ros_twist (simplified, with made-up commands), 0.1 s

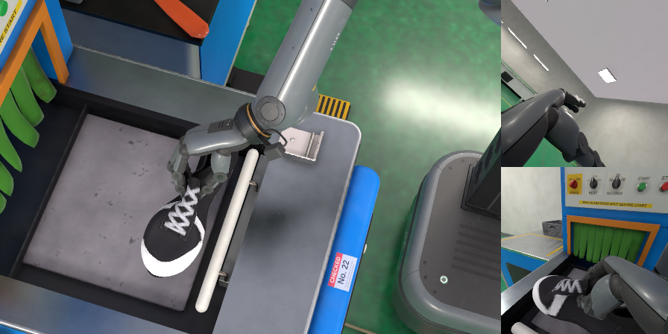R 383 -646 963, 55 -6 -83, 5 -99 10, 4, tips 17 39 121, 25 60 124, 6 61 123, -14 58 121. L 551 113 1163, 37 -91 15, -82 -40 -40, 96, tips 17 13 122, 29 -106 124, 6 -107 125, -18 -107 121. Camera 862 -441 2185, -40 -10 -91, -29 96 3

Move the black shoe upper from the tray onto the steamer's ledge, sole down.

right_twist: {linear: {x: 0.021, y: 0.239, z: -0.001}, angular: {x: -0.04, y: 0.01, z: 0.09}}
right_gripper: {position: 0.000}
right_thumb: {thumb_x: 0.000, thumb_y: 0.000, thumb_z: 0.000}
right_index: {index_x: 0.000, index_y: 0.000, index_z: 0.000}
right_middle: {middle_x: 0.000, middle_y: 0.000, middle_z: 0.000}
right_ring: {ring_x: 0.000, ring_y: 0.000, ring_z: 0.000}
left_twist: {linear: {x: 0.000, y: 0.000, z: 0.000}, angular: {x: 0.00, y: 0.00, z: 0.00}}
left_gripper: {position: 0.096}
left_thumb: {thumb_x: 0.000, thumb_y: 0.000, thumb_z: 0.000}
left_index: {index_x: 0.000, index_y: 0.000, index_z: 0.000}
left_middle: {middle_x: 0.000, middle_y: 0.000, middle_z: 0.000}
left_ring: {ring_x: 0.000, ring_y: 0.000, ring_z: 0.000}
